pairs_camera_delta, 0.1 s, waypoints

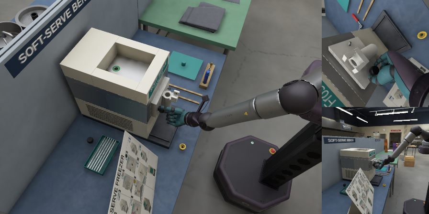R 10 11 1111, -94 -31 17, 8 26 96, 21, tips 17 22 124, 15 70 125, 6 45 71, -10 42 62, -21 41 56. Base. Camera 1188, 4 -55 -83

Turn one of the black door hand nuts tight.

position x=+0 y=+1 z=+0 rotation rx=-0.1 ry=-0.1 rz=+0.0 grip=-2 thumb thumb_x=-16 thumb_y=+3 thumb_z=+0 index index_x=+15 index_y=-3 index_z=+0 middle middle_x=+0 middle_y=+0 middle_z=-1 ring ring_x=+0 ring_y=+0 ring_z=-1 little little_x=+0 little_y=+0 little_z=-2 | base forward=+0 left=+0 turn_left=+0.0
